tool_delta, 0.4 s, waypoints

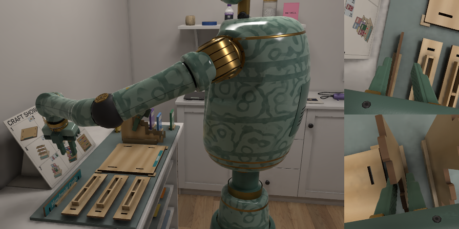R -188 543 1465, -35 94 6, 17 0 98, 16. L -381 481 1066, 6 94 33, 99 0 -17, 32. Base. Camera 636, -1 31 95, 100 2 0

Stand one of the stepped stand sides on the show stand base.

R499500502500500500484 L500500500 B500500500
